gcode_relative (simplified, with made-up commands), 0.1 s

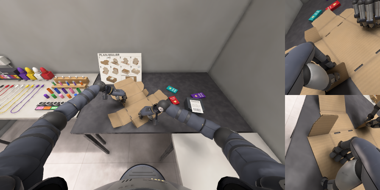R 474 -26 18, 1 -3 -100, 32 95 -3, 50, tips 15 15 125, 21 80 125, 4 78 125, -12 79 122, -27 82 109. L 606 155 58, -8 -14 -99, -33 94 -10, 0, tips 16 -39 124, 21 -52 126, 5 -49 124, -13 -46 121, -27 -49 110. Base. Head 0 48. Camera 128 -1 672, 67 0 -74, 0 -100 0

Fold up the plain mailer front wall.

T1 G91 G1 X-9.4 Y2.3 Z-0.3 A-0.1 B0.1 C-2.8 S54.4
T1 M100 (middle) 0.4 0.9 0.0
T2 G91 G1 X-0.4 Y-5.2 Z0.3 A0.0 B-0.1 C-3.0 S0.0
